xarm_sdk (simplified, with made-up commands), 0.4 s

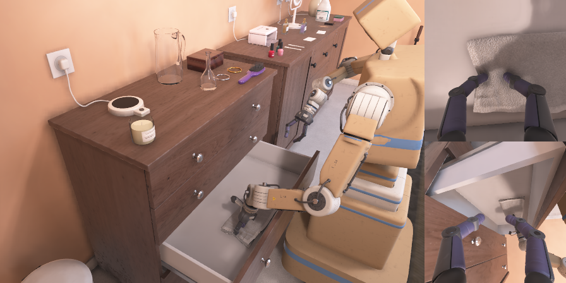R 384 -106 217, 24 59 -77, -93 38 0, 38, tips 0 -28 146, 0 27 147. L 393 380 21, 24 -1 -97, -8 -100 -1, 27, tips 0 23 146, 0 -21 147. Camera 28 1172 1020, 45 -70 -55, -84 -54 1
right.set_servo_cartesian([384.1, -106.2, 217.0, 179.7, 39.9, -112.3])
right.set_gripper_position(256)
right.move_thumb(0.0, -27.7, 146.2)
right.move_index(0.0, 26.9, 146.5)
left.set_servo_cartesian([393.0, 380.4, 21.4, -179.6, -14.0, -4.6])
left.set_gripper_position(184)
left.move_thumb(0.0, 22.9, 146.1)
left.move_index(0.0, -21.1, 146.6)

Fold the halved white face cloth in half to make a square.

right.set_gripper_position(259)
right.move_thumb(0.0, -27.8, 146.4)
right.move_index(0.0, 27.2, 146.6)
left.set_servo_cartesian([392.0, 375.9, 20.3, -179.7, -14.0, -4.6])
left.set_gripper_position(92)
left.move_thumb(0.0, 15.3, 146.1)
left.move_index(0.0, -13.8, 146.6)
